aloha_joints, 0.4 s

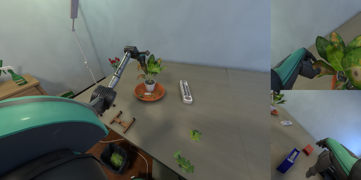R joints -3 29 55 118 86 -80 -45, 409 -452 987, 52 16 -84, 74 40 54, 96, tips 15 -12 123, 21 106 124, 4 106 125, -13 107 122, -28 104 102. L joints 58 39 -4 65 28 -63 3, 690 529 991, 29 10 -95, -91 -28 -30, 9, tips 15 -30 124, 15 -65 125, 6 -43 74, -10 -40 66, -21 -39 60. Torso joints 224. Base. Head 43 31. Camera 131 61 1288, 54 58 -61, 68 -73 -10
[1.016, 0.685, -0.061, 1.141, 0.483, -1.097, 0.050, 0.10, 0.015, -0.030, 0.124, 0.015, -0.065, 0.125, 0.006, -0.043, 0.074, -0.010, -0.040, 0.066, -0.021, -0.039, 0.060, -0.046, 0.507, 0.967, 2.066, 1.509, -1.393, -0.778, 1.00, 0.015, -0.012, 0.123, 0.021, 0.106, 0.124, 0.004, 0.106, 0.125, -0.013, 0.107, 0.122, -0.028, 0.104, 0.102, 0.224, 0.000, 0.000, 0.000, 0.752, 0.548]

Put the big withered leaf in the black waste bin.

[1.016, 0.685, -0.061, 1.141, 0.483, -1.097, 0.050, 0.03, 0.015, -0.037, 0.124, 0.015, -0.065, 0.125, 0.006, -0.044, 0.074, -0.010, -0.041, 0.066, -0.021, -0.038, 0.060, -0.046, 0.507, 0.967, 2.066, 1.509, -1.393, -0.778, 1.00, 0.015, -0.012, 0.123, 0.021, 0.106, 0.124, 0.004, 0.106, 0.125, -0.013, 0.107, 0.122, -0.028, 0.104, 0.102, 0.224, 0.000, 0.000, 0.000, 0.752, 0.548]
